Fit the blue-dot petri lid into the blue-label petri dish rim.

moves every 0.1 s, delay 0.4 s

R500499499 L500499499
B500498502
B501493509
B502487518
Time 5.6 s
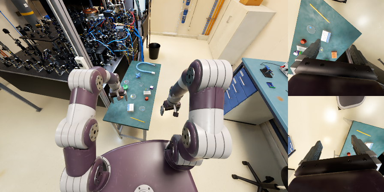C552 R544664340500600500402500480094e541547304 L451667368500600500402500479094e450564315

B502480526
B503473534
L502499499 B505467542
B506461550
B506456557
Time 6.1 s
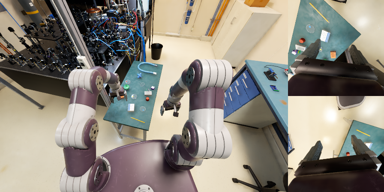C552 R544664340500600500402500480094e542547304 L452667368500600500402500479094e451564316

B507451563
B509447568
B510444572
B510442576
B510439579
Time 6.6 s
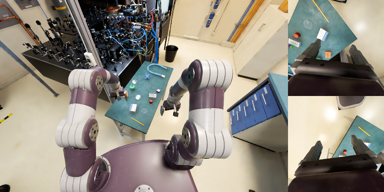C552 R544664341500600500402500480094e542547305 L451667368500600500402500479094e450564316

B511438581
B511437581
B511437582
B511438581
B510440578
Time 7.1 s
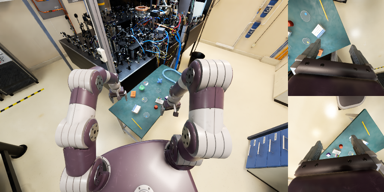C552 R544664341500600500402500480094e541547305 L451667368500600500402500479094e450564316

B509442575
B509445571
B509449566
B508453561
B506458555
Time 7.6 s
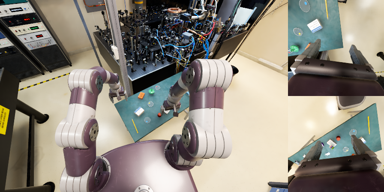C552 R543664340500600500402500480094e541547304 L451667368500600500402500479094e449564316

B505463548
B504469540
B503475532
B502481524
B502488515
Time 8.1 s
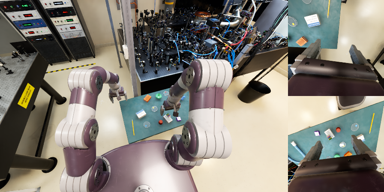C552 R543664340500600500402500480094e540547304 L451667368500600500402500479094e449564315

B501495507
hold
hold
hold
hold
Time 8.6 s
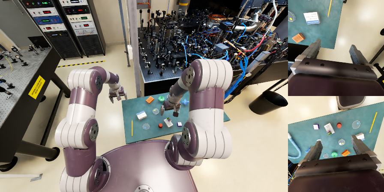C552 R543664340500600500402500480094e540547304 L451667368500600500402500479094e449564315

hold
hold
hold
R495503498500500500486
R490509498
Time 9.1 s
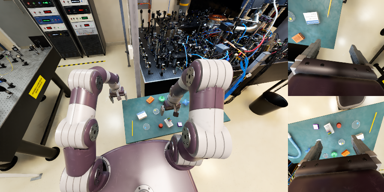C552 R544664340500600500402500480094e541547304 L451667368500600500402500479094e450564315

R482517499
R474523499
R468529498501501500500
R464534498
R463536498
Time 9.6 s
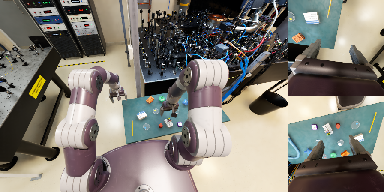C552 R539668340500600500402500480080e539550308 L451667368500600500402500479094e450564316

R464536498
R465538497
R467539498500501501500
R470541498
R474541498
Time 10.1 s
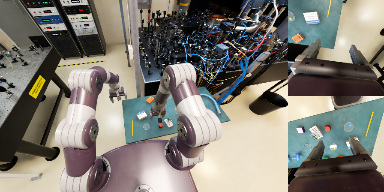C552 R521687340501600500402501481080e526563319 L451667368500600500402500479094e450564315

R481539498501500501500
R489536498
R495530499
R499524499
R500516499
